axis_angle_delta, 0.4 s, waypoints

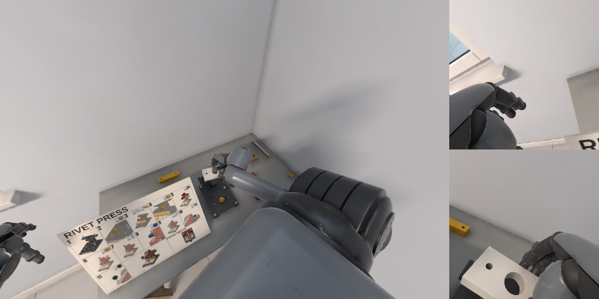R 427 -324 959, 8 17 -98, 91 -41 1, 50, tips 17 15 123, 27 83 125, 6 82 124, -14 42 56. L 557 267 1057, 0 -1 -100, -98 -18 0, 96, tips 17 13 122, 29 -106 123, 6 -107 125, -18 -107 121. Base. Head -44 47. Camera 107 -56 1547, 49 -48 -73, -70 -71 0

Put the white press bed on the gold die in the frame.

right position: -6.6 2.6 -5.6; rotation: 0.07 0.08 0.99 6.6; gripper: 3.5; thumb: 0.1 2.4 -0.5; index: 0.0 -0.8 -0.1; middle: 0.0 -1.5 -0.3; ring: 0.0 -0.1 0.1
left position: 0.0 0.0 0.1; rotation: 0.09 -0.99 0.06 0.1; thumb: 0.0 0.0 0.0; middle: 0.0 0.0 0.0; ring: 0.0 0.0 0.0
